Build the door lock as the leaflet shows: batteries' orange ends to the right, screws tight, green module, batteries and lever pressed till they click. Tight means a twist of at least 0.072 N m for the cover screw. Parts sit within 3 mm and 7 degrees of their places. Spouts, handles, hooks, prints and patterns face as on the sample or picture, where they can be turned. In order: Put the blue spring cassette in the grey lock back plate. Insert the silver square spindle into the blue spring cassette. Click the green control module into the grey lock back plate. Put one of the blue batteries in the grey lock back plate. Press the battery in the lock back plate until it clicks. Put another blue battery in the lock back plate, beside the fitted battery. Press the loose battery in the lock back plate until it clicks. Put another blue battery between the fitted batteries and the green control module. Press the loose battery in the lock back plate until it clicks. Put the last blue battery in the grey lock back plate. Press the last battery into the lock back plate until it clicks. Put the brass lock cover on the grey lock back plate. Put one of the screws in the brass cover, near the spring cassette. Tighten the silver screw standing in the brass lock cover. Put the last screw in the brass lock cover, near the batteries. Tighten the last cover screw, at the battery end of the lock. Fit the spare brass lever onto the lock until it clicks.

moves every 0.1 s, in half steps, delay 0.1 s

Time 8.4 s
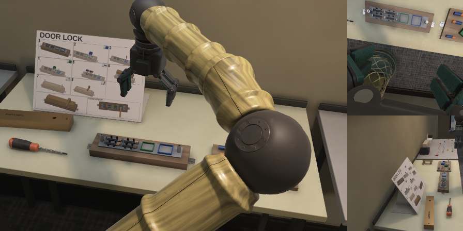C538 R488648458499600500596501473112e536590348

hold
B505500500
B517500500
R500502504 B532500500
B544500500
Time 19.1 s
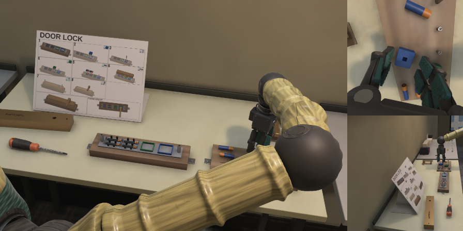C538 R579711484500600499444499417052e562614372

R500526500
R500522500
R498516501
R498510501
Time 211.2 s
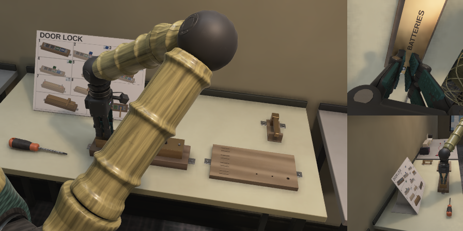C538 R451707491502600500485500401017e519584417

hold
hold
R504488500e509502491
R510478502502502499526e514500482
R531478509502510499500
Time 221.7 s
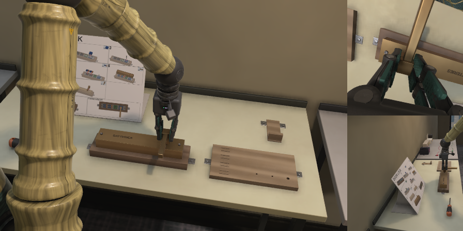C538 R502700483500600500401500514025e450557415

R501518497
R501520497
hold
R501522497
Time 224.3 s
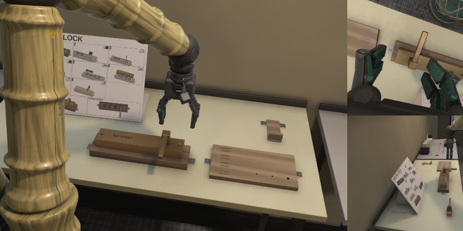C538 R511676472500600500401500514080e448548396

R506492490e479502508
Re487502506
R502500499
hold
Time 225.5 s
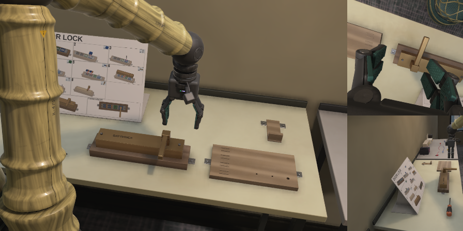C538 R513674469500600500401500514080e444548396

done
